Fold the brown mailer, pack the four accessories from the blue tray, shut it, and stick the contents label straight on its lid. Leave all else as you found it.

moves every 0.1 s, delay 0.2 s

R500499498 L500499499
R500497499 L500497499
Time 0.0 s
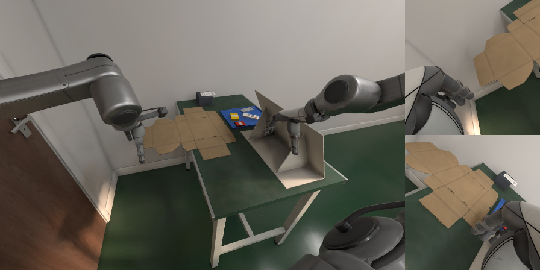C537 R567588356500600500456500590104t509490633i525612635m507613635r489613631e614488272 L450588349500600500544500410104t509510633i525388635m506387635r489387631e385536283 E474536

R500493499e500495503 L499493498e500495500
R499487499e500488503 L499488498e500489500
R499482498e500483504 L500483498e500484501
R500478498e500480502 L500478499e501481501
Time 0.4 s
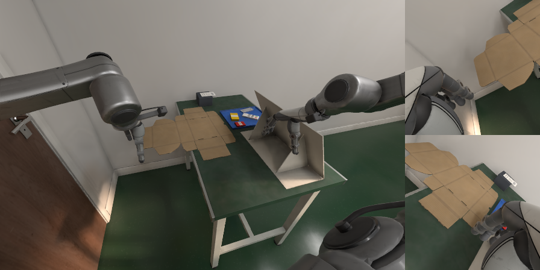C537 R567588356500600500456500590104t509490633i525612635m507613635r489613631e614489272 L450588348500600500544500410104t509510633i525388635m506387635r489387631e385537282 E474536

R500473498e499478500 L500473499e501478500
R500474498e499478500 L499474498e501478500
R500476499e499479502 L499476498e500478500
R500479499e500481504 L499479499e501480501
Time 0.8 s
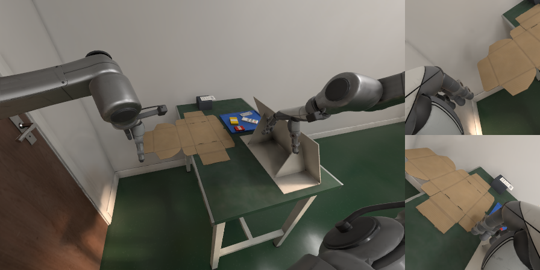C537 R567587355500600500456500590104t509490633i525612635m507613635r489613631e614489271 L450587349500600500544500410104t509510633i525388635m506387635r489387631e385537283 E474536

R500479499e500480503 L500480499e501481501
R499479498e500480503 L500479499e500481501
R499478498e500480502 L499478498e500480500
R500479498e500481503 L499479498e500481500
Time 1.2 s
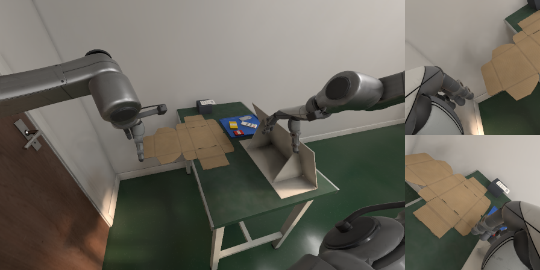C537 R567587356500600500456500590104t509490633i525612635m507613635r489613631e614489271 L450587349500600500544500410104t509510633i525388635m506387635r489387631e385536282 E474536

R500479498e500480503 L500479498e501481501
R499478498e500480503 L500479499e501481501
R500480499e500480504 L499480499e500481501
R500479499e500480503 L499479498e500481500
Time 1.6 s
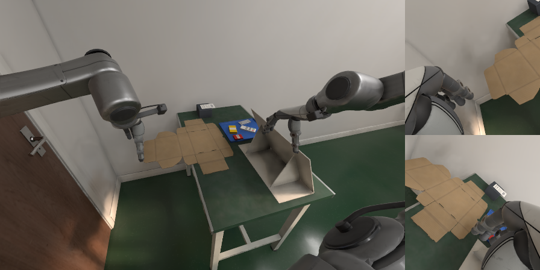C537 R567586356500600500456500590104t509490633i525612635m507613635r489613631e614489271 L450586349500600500544500410104t509510633i525388635m506387635r489387631e385536282 E474536

R499479498e500481503 L500479498e500481501
R499479498e500480503 L500480498e501481501
R500479498e500480503 L499480498e500481501
R500479498e500480503 L499479499e500481501
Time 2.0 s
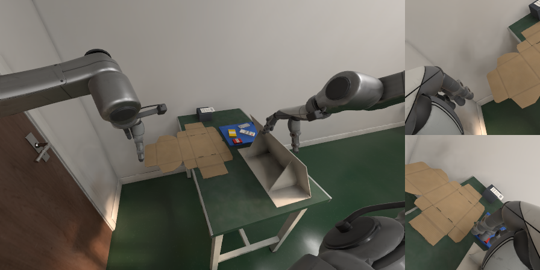C537 R567586356500600500456500590104t509490633i525612635m507613635r489613631e614489271 L450586348500600500544500410104t509510633i525388635m506387635r489387631e385536282 E474536

R500480498e500480504 L500480499e501482501
R500485498e500481508 L500485498e500484501
R500491499e500488507 L499491498e500490501
Re500496504
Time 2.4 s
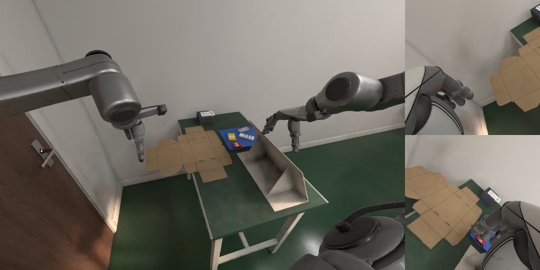C537 R567587355500600500456500590104t509490633i525612635m507613635r489613631e614489271 L450587349500600500544500410104t509510633i525388635m506387635r489387631e385537282 E474536

R499498498
R499497498
hold
L500498498
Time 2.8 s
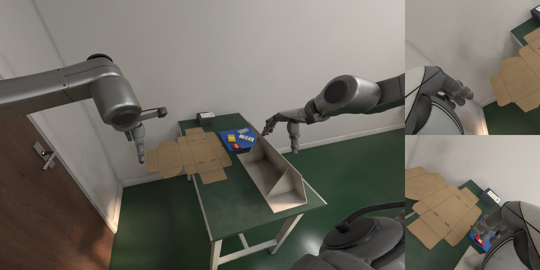C537 R567588355500600500456500590104t509490633i525612635m507613635r489613631e614488272 L450588348500600500544500410104t509510633i525388635m506387635r489387631e385536282 E474536

hold
L501500497500499498500
L502504493499497495500e497501498
L504508488497494490500e495500496
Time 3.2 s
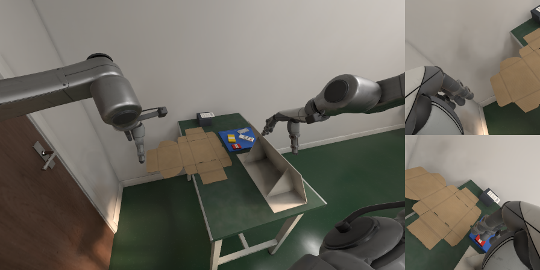C537 R567588355500600500456500590104t509490633i525612635m507613635r489613631e614488272 L450588348500600500544500410104t509510633i525388635m506387635r489387631e385536283 E474536

L506511482495491485500e493501494
L509514477492487480500e489502491
L511515473490483476500e487503489
L512514469487477473500e484503486
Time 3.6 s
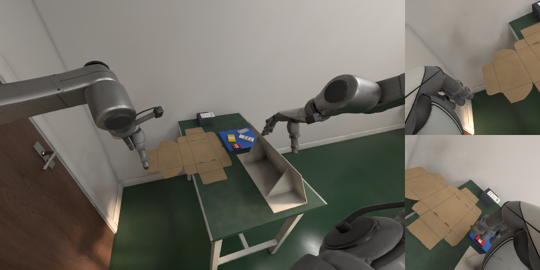C537 R567588355500600500456500590104t509490633i525612635m507613635r489613631e614488272 L454593343518598495552486416104t509510633i525388635m506387635r489387631e383536281 E474536

L513512466483471470500e483503484
L514508465479466468500e482503482
L513503466475460467500e480503479
L511498469471454467500e480503477
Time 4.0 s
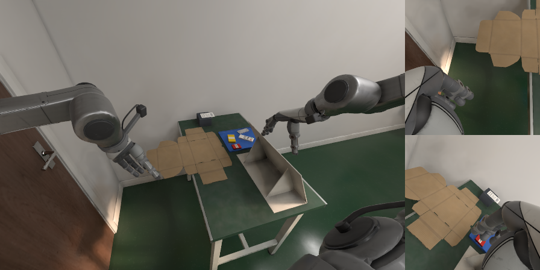C537 R567588355500600500456500590104t509490633i525612635m507613635r489613631e614488272 L461598330559580491565446446104t509510633i525388635m506387635r489387631e376537275 E474536

L508494474466449468500e479504475
L503492480462446469500e481506475
L497492487458443471500e481505473
L490493494454441472500e482505472
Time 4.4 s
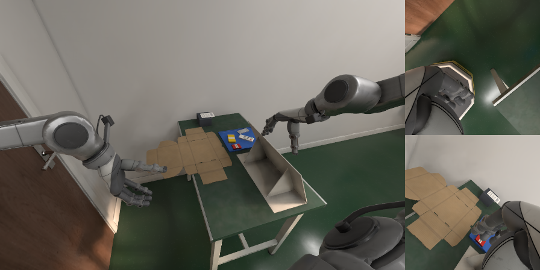C537 R567588356500600500456500590104t509490633i525612635m507613635r489613631e614488272 L467596319587545519541412523104t509510633i525388635m506387635r489387631e368537265 E474536

L484495499451441473500e483505471
L499499498500500499500
hold
hold
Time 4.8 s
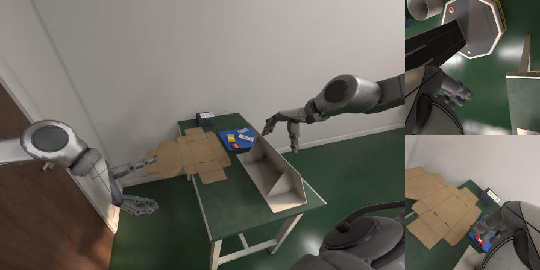C537 R567588356500600500456500590104t509490633i525612635m507613635r489613631e614488272 L466594318581537545500423563104t509510633i525388635m506387635r489387631e362538257 E474536

L498499499500500500500
hold
L499499498
E487501
E461502
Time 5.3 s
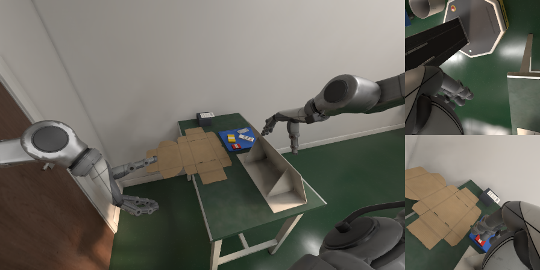C537 R567588355500600500456500590104t509490633i525612635m507613635r489613631e613488272 L466594318581537546499423564104t509510633i525388635m506387635r489387631e362538257 E474536

E427504
E396506
E374507
E365507
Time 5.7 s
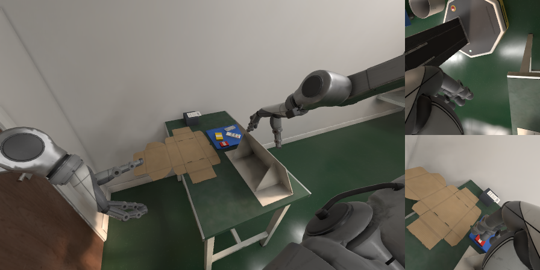C537 R549588363500600500444500583104t509490633i525612635m507613635r489613631e606487287 L454594313574537556490423564104t509510633i525388635m506387635r489387631e359538238 E466536

E372507
E393506
E426504
hold
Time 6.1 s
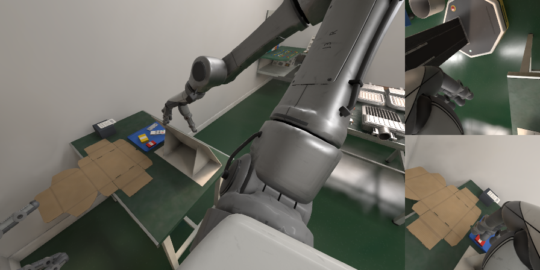C539 R470587368500600500409500542104t509490633i525612635m507613635r489613631e559487334 L416593275533537587458423549104t509510633i525388635m506387635r489387631e374538162 E435538

hold
hold
hold
hold
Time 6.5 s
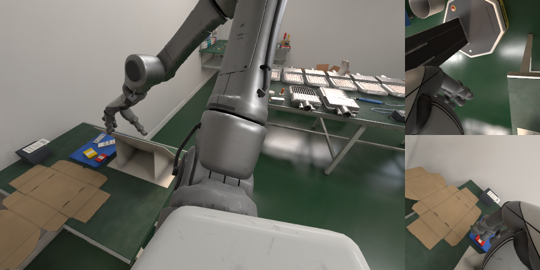C540 R435587356500600500402500518104t509490633i525612635m507613635r489613631e530486345 L406593253511537592447423537104t509510633i525388635m506387635r489387631e394537133 E420539

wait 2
B500499500
B498496501
B497492502
B495488504
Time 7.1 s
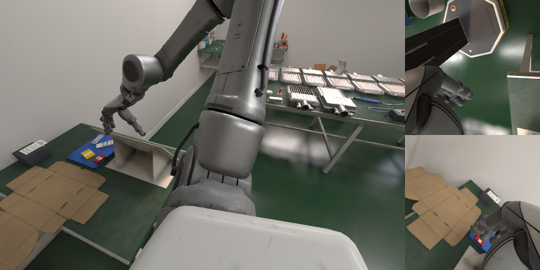C539 R435587356500600500401500517104t509490633i525612635m507613635r489613631e529486345 L406593252510537592447423537104t509510633i525388635m506387635r489387631e394537132 E420539

B493484506
B491479507
B490475509
B489471510
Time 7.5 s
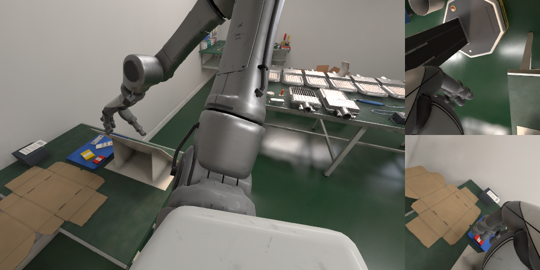C539 R435587356500600500401500517104t509490633i525612635m507613635r489613631e530487345 L406593253510537592447423537104t509510633i525388635m506387635r489387631e394537133 E420539

B487467511
B485463513
B484460515
B483457515
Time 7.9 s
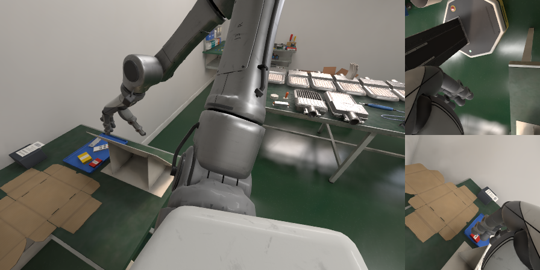C539 R435587356500600500401500517104t509490633i525612635m507613635r489613631e530487344 L406593253510537592447423537104t509510633i525388635m506387635r489387631e393537132 E420539

B481453516
B480450517
B479447519
B479444520
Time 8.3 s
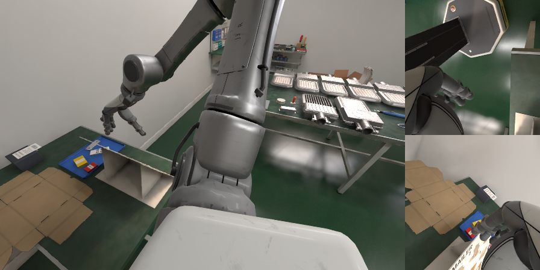C539 R435587356500600500401500517104t509490633i525612635m507613635r489613631e529487343 L406593253510537592447423537104t509510633i525388635m506387635r489387631e392537132 E420539

B478441520
B476440521
B475438522
B475435523
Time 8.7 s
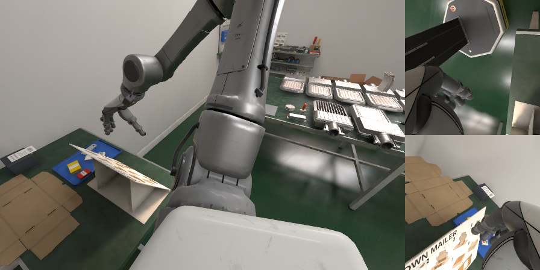C539 R435587356500600500401500517104t509490633i525612635m507613635r489613631e529487343 L406593252510537592447423537104t509510633i525388635m506387635r489387631e392537131 E420539

B474434523
B474433523
B474432524
B473430525
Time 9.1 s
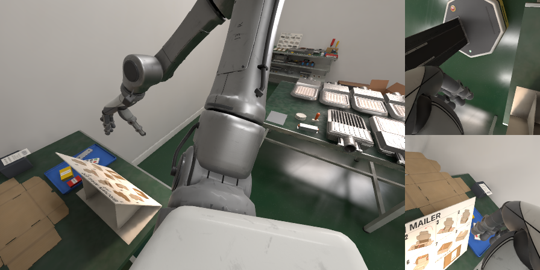C539 R435587356500600500401500517104t509490633i525612635m507613635r489613631e529487342 L406593252510537592447423537104t509510633i525388635m506387635r489387631e392537131 E420539

B473430525
R502499499 B473430524
B473430524
B473430524
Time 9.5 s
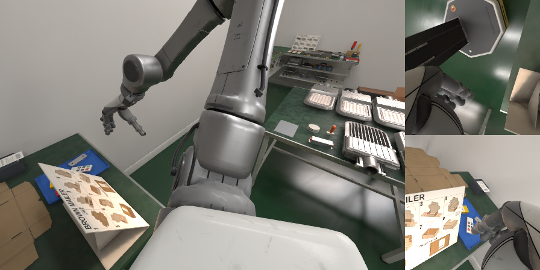C539 R435587356500600500401500517104t509490633i525612635m507613635r489613631e529487342 L406593252510537592447423537104t509510633i525388635m506387635r489387631e391537131 E420539

B473430524
B473431524
B474432524
L501499498 B474433524
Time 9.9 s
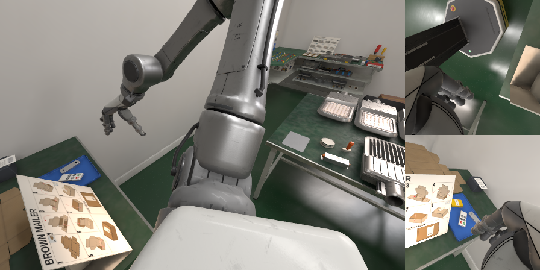C539 R435587356500600500401500517104t509490633i525612635m507613635r489613631e529487342 L406593252510537592447423537104t509510633i525388635m506387635r489387631e391537131 E420539

B475435523
B475437522
B476439521
B477441521
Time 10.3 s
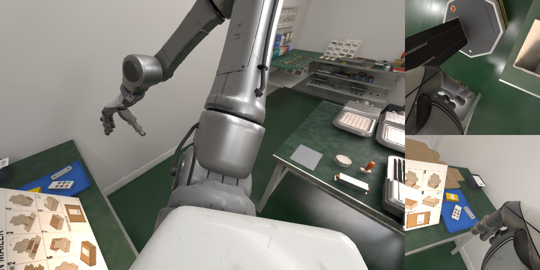C539 R435587356500600500401500517104t509490633i525612635m507613635r489613631e528487342 L406593252510537592447423537104t509510633i525388635m506387635r489387631e391537131 E420539

B478444520
B479447519
B480449517
B481452516
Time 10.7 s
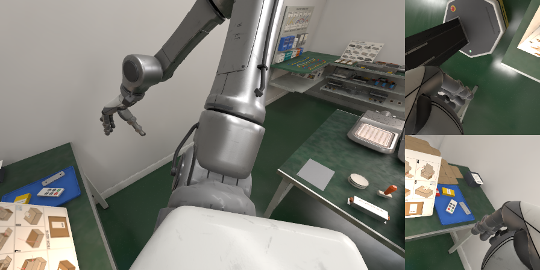C539 R435587356500600500401500517104t509490633i525612635m507613635r489613631e529486343 L406593252510537592447423537104t509510633i525388635m506387635r489387631e392537131 E420539

B483456516
B484459515
B485463513
B487467512
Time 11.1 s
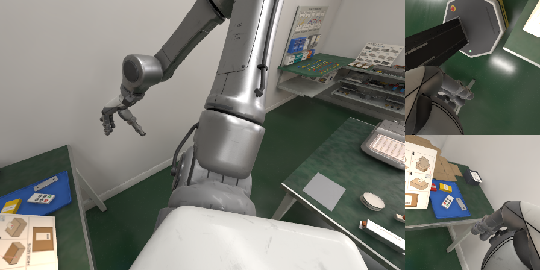C540 R435587356500600500401500517104t509490633i525612635m507613635r489613631e529486343 L406593252510537592447423537104t509510633i525388635m506387635r489387631e392537131 E420539

B488470510
B489474509
B491478508
B493483506
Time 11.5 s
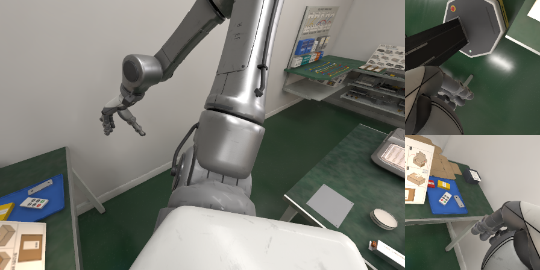C539 R435587356500600500401500517104t509490633i525612635m507613635r489613631e529486344 L406593252510537592447423537104t509510633i525388635m506387635r489387631e393537132 E420539

B495487504
B497491503
B498495502
B500497502
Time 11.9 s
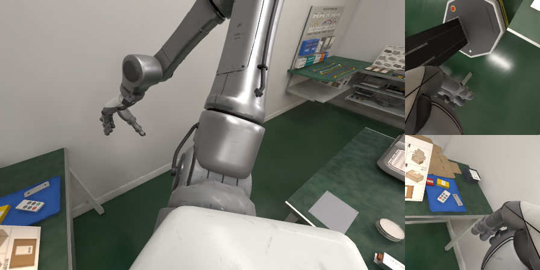C540 R434587356500600500401500517104t509490633i525612635m507613635r489613631e529486344 L406593252510537592447423537104t509510633i525388635m506387635r489387631e394537132 E420539

B502494504
B505488507
B508481512
B511474516
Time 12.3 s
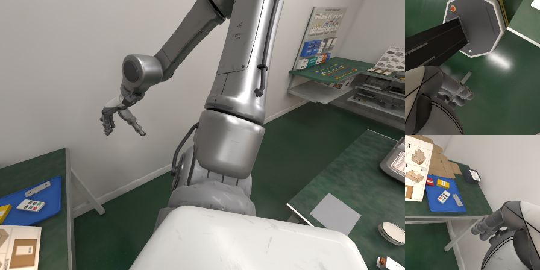C539 R435587356500600500401500517104t509490633i525612635m507613635r489613631e530487346 L406593253510537592447423536104t509510633i525388635m506387635r489387631e394537134 E420539

B513468520
B516463523
B518457526
B520452530
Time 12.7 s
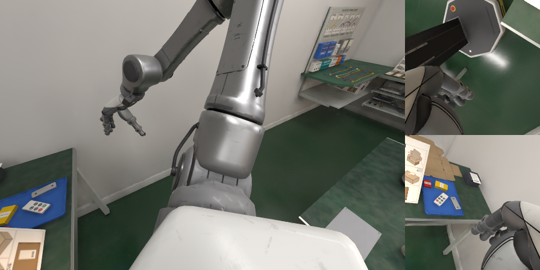C539 R435587356500600500401500517104t509490633i525612635m507613635r489613631e531487344 L406593252510537592447423537104t509510633i525388635m506387635r489387631e394537132 E420539

B523448533
B525444535
B526441537
B527438539
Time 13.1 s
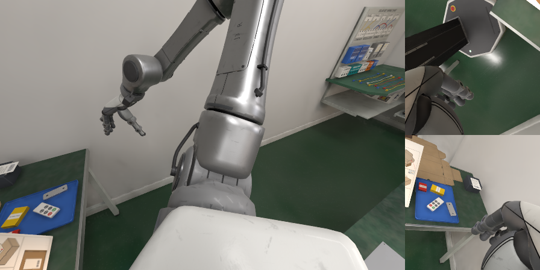C539 R434587356500600500401500517104t509490633i525612635m507613635r489613631e531487343 L406593253510537592447423537104t509510633i525388635m506387635r489387631e393537132 E420539

B528436540
B528435540
B529434541
B529435541
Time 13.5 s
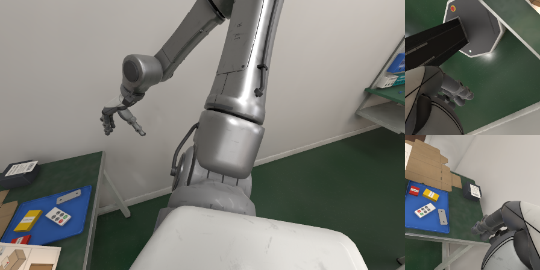C539 R435587356500600500401500517104t509490633i525612635m507613635r489613631e532487342 L406593252510537592447423537104t509510633i525388635m506387635r489387631e394537131 E420539

B529436541
B528437540
B527438538
B525441536
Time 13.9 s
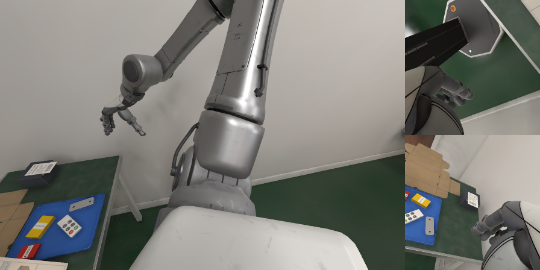C539 R435587356500600500401500517104t509490633i525612635m507613635r489613631e532487341 L406593252510537592447423537104t509510633i525388635m506387635r489387631e394537131 E420539

B524445534
B522449532
B520453530
B518458527
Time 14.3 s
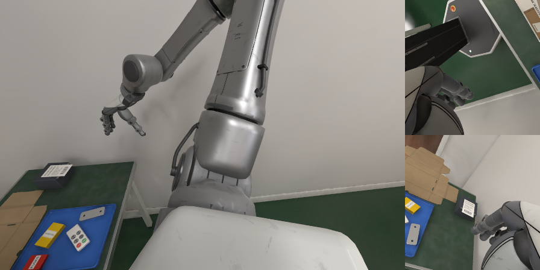C540 R435587356500600500401500517104t509490633i525612635m507613635r489613631e532486342 L406593252510537592447423537104t509510633i525388635m506387635r489387631e394537131 E420539

B516463523
B513469519
B510475515
B507482511
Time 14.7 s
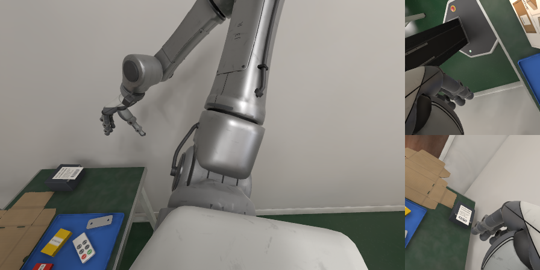C540 R435587355500600500401500517104t509490633i525612635m507613635r489613631e531486343 L406593252510537592447423537104t509510633i525388635m506387635r489387631e395537131 E420539

B505489507
B502495503
hold
hold
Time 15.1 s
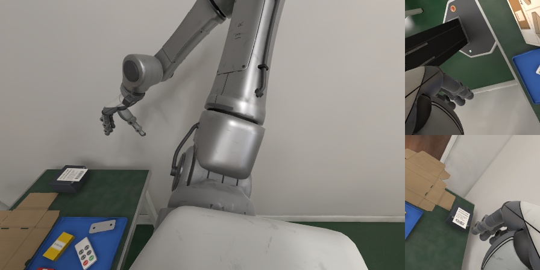C540 R435587355500600500401500517104t509490633i525612635m507613635r489613631e530486344 L406593252510537592447423537104t509510633i525388635m506387635r489387631e395537131 E420539

hold
hold
hold
hold
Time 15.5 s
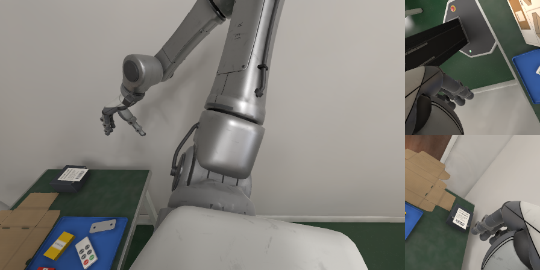C539 R435587356500600500401500517104t509490633i525612635m507613635r489613631e530487346 L406593252510537592447423537104t509510633i525388635m506387635r489387631e394537133 E420539

hold
hold
E506501
E525506
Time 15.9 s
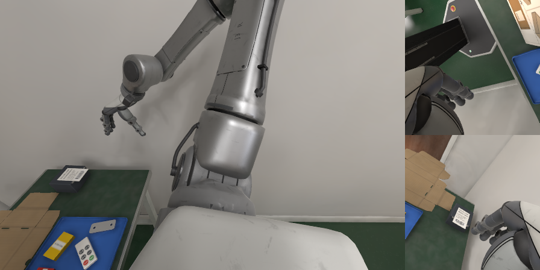C539 R435587356500600500401500517104t509490633i525612635m507613635r489613631e530487346 L406593252510537592447423537104t509510633i525388635m506387635r489387631e395537133 E420539

E554514
E587522
E616530
E638535
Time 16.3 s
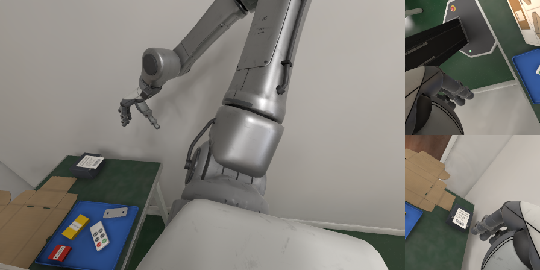C541 R453586364500600500405500530104t509490633i525612635m507613635r489613631e546486341 L410592265522537590453423543104t509510633i525388635m506387635r489387631e383536148 E427541

E649538
E649538
E637535
E615530
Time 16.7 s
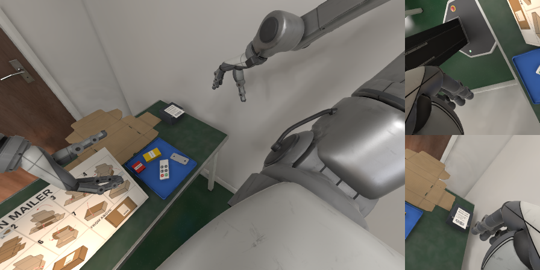C550 R537583369500600500437500578104t509490633i525612635m507613635r489613631e601482298 L447588310569537563485423562104t509510633i525388635m506387635r489387631e359533228 E461549

E584522
E549513
hold
hold
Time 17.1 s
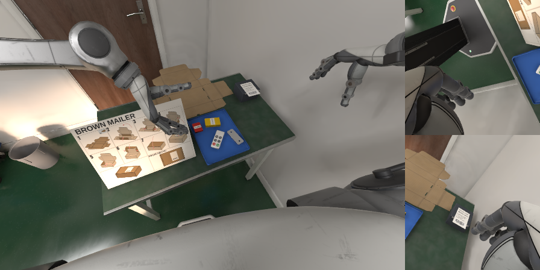C557 R598580338500600500481500598104t509490633i525612635m507613635r489613631e622480245 L491586327590537524515423562104t509510633i525388635m506387635r489387631e375530295 E489557

hold
hold
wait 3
R497499500500499500500
R493500503501497501500
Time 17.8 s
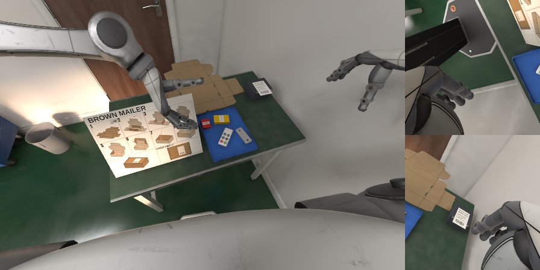C558 R603580333500600500485500599104t509490633i525612635m507613635r489613631e623480239 L496586328591537519518423561104t509510633i525388635m506387635r489387631e379530301 E491557

R488501507503495502500
R483502511504493502500e511511513
R478503514505490503500e513513517
R473503518507489504500e518519519
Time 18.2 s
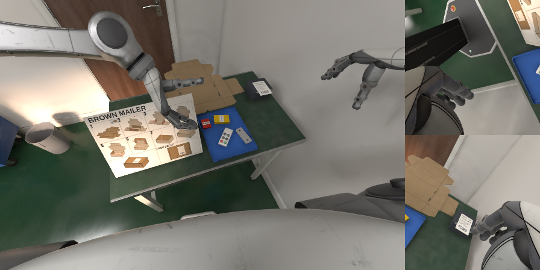C558 R599581336498600502480497598104t509490633i525612635m507613635r489613631e626482241 L496586328591537519518423561104t509510633i525388635m506387635r489387631e379530302 E491557

R470502520509488504500e522526520
R467501522511487505500e524532521
R466500523512487505500
R468501523513489505500
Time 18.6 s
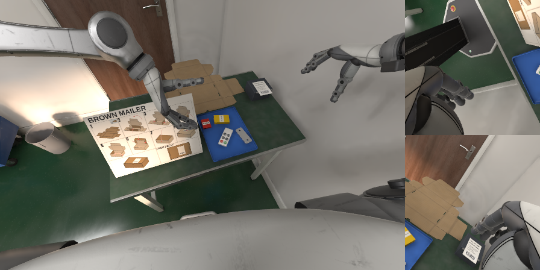C558 R588582345492599512463486592104t509490633i525612635m507613635r489613631e632489248 L496586328591537519518423562104t509510633i525388635m506387635r489387631e379530301 E491557

R470500524514490505500e526550524
R472500523514492504500e525555522
R478501523513495502500
R486504524512499501500
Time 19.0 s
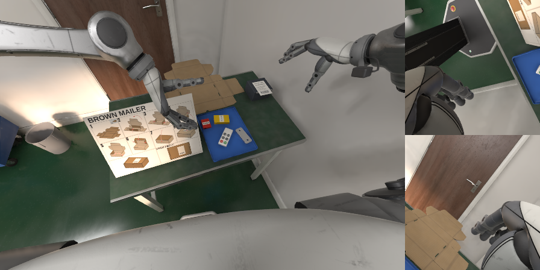C558 R574582357482594527450467580104t509490633i525612635m507613635r489613631e642506258 L496586328591537519518423561104t509510633i525388635m506387635r489387631e379530301 E491557

R494509522510501499500e515571516
R498515518507501497500e509571514
R499522512503501496500e506573511
R500529505499500495500e500576508
